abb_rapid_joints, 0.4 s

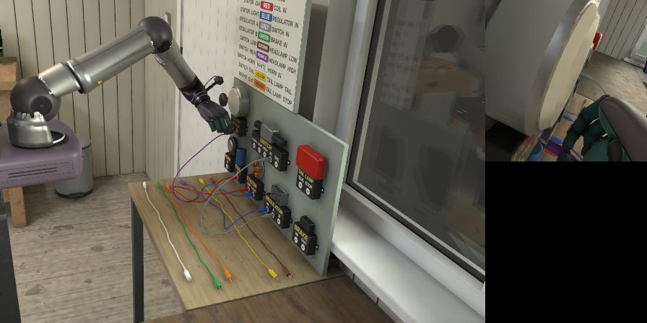R joints -4 64 37 71 93 -94 -23, 656 72 203, 34 -29 -89, -5 -95 30, 0, tips 18 34 106, 19 54 108, 6 45 63, -10 43 56, -22 42 51. Torso joints 755. Base. Camera -85 -1220 742, 49 78 -39, 86 -50 7
MoveAbsJ [-4.5,64.3,36.6,71.4,93.0,-93.5,-22.6], vmax, fine, tool0;
g_MoveTo 0.5;
Set_thumb [18.1,34.3,106.4];
Set_index [18.7,54.5,108.2];
Set_middle [6.3,45.1,62.9];
Set_ring [-10.0,43.0,56.0];
Set_little [-22.2,42.1,50.8];
Set_torso [755.2];
Set_base [0.0,0.0,0.0];

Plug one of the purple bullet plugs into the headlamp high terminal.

MoveAbsJ [-4.7,64.1,36.7,70.8,93.1,-93.8,-23.2], vmax, fine, tool0;
g_MoveTo 0.0;
Set_thumb [18.3,41.9,102.9];
Set_index [20.2,48.1,103.8];
Set_middle [6.3,44.4,63.6];
Set_ring [-10.2,43.4,56.5];
Set_little [-21.7,41.9,51.4];
Set_base [0.1,0.0,0.0];
